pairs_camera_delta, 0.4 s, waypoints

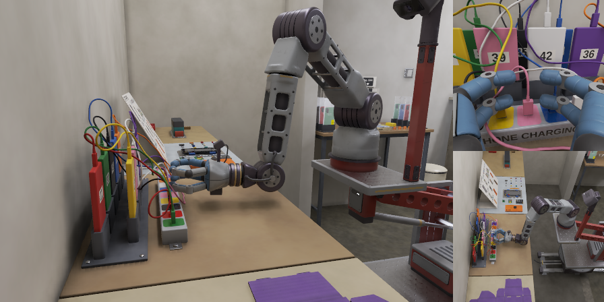R -143 58 798, -99 -2 -11, -10 -22 97, 28, tips 19 -22 130, 18 22 131, -18 22 131, -18 -29 132. Base. Camera 310, 0 -98 -21

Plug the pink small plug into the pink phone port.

position x=+43 y=-45 z=+39 rotation rx=-16.7 ry=+14.4 rz=-2.2 grip=-1 thumb thumb_x=+0 thumb_y=+0 thumb_z=+1 index index_x=+0 index_y=+0 index_z=+0 middle middle_x=+0 middle_y=+1 middle_z=+0 ring ring_x=+0 ring_y=+6 ring_z=-1 | base forward=-1 left=+0 turn_left=+0.0
